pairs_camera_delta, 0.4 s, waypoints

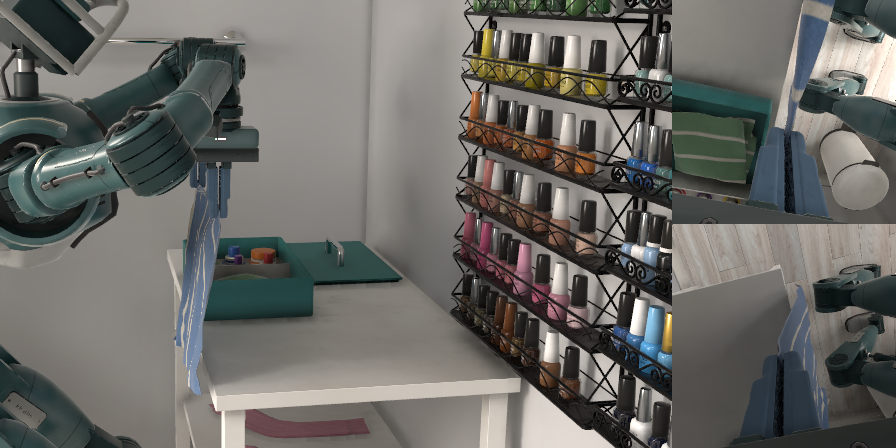R -173 -22 1572, -3 98 20, -97 2 -22, 3. L -236 -75 1825, -3 98 20, -98 1 -22, 3. Base. Camera 1273, 2 -98 -20

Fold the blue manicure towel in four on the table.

R: position x=+73 y=+42 z=+26 rotation rx=+0.1 ry=+0.0 rz=-0.2 grip=+2 | L: position x=+73 y=+41 z=+25 rotation rx=+0.0 ry=+0.0 rz=-0.2 grip=+2 | base forward=+0 left=+0 turn_left=+0.0
